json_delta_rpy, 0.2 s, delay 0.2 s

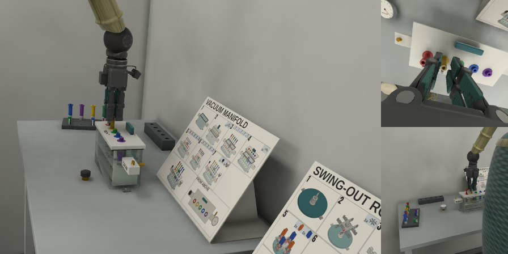R 652 -209 187, -1 0 -100, -14 -99 0, 20. Camera 124 -1520 576, 51 82 -28, 86 -50 10

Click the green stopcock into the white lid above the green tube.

{"arm": {"position": {"x": 0.4, "y": 44.3, "z": -2.3}, "grip": 0.23}}
